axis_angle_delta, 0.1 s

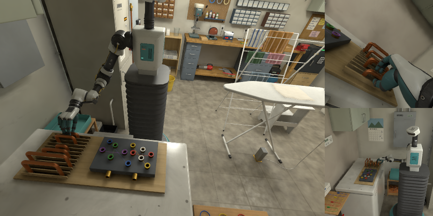R 503 -358 59, 51 -1 -86, 86 -1 51, 27, tips 15 26 124, 24 68 125, 7 68 125, -10 40 66, -21 39 60. Base. Camera 1041 118 695, -79 1 -61, -5 100 8

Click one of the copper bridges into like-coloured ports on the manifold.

position: 0.0 0.0 0.0; gripper: 1.9; thumb: 0.0 0.5 0.0; index: 0.0 -0.3 0.0; middle: 0.0 -0.5 0.0; ring: 0.0 0.0 -0.1; little: 0.0 0.0 -0.1
base: 0.0 0.0 0.0
